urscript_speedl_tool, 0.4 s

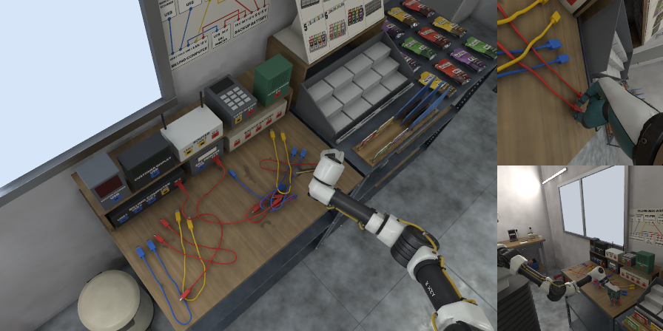R 342 1121 643, 35 94 -1, 5 -1 100, 0, tips 15 35 124, 16 56 125, 7 43 68, -10 40 61, -21 40 55. Base. Camera 1967, 4 86 51, 100 -5 0

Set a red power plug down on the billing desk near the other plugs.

speedl(in_tool([-0.050, 0.003, -0.143, -0.27, -0.26, 0.10]), a=5)
rq_move(255)
set_thumb([-0.004, -0.034, 0.018])
set_index([-0.007, 0.034, 0.021])
set_middle([0.000, 0.000, -0.008])
set_ring([0.000, 0.002, -0.004])
set_little([-0.001, 0.003, -0.006])
set_base([0.000, 0.000, 0.000])
